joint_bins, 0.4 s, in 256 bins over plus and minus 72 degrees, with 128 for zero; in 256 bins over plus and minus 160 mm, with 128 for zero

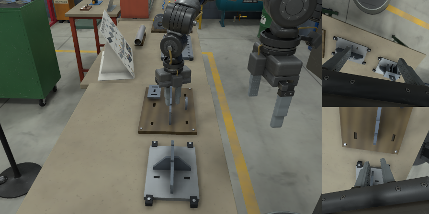R joints 101 23 -114 89 -70 10 53, 568 -202 981, 0 0 -100, -97 -23 0, 25. L joints 143 15 -128 123 -46 32 -167, 422 142 1172, 0 0 -100, 0 100 0, 110. Torso joints 796. Camera 684 610 1482, -8 -84 -54, -100 9 0

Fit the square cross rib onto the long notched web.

123 138 129 127 128 124 149 57 128 128 128 128 128 128 128 255 129
